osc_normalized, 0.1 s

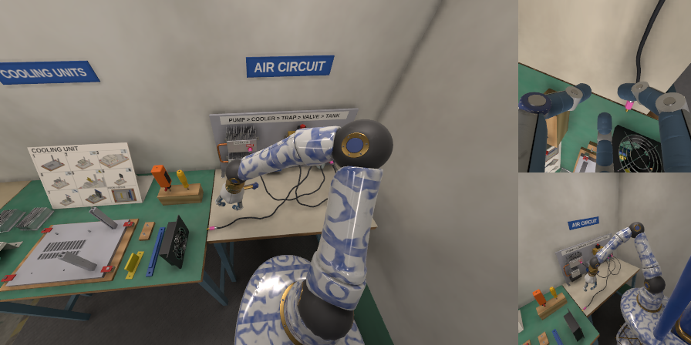R 444 228 123, 23 21 -95, -95 25 -17, 35, tips 0 -26 147, 22 12 146, -22 13 147. Base. Camera 20 144 735, 69 -6 -72, -9 -100 0

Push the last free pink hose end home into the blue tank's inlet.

[-0.071, 0.109, -0.068, 0.017, 0.026, 0.104, 0.51, 0.000, 0.000, 0.000, 0.000, 0.000, 0.000, 0.000, 0.000, 0.000, 0.000, 0.000, 0.000]
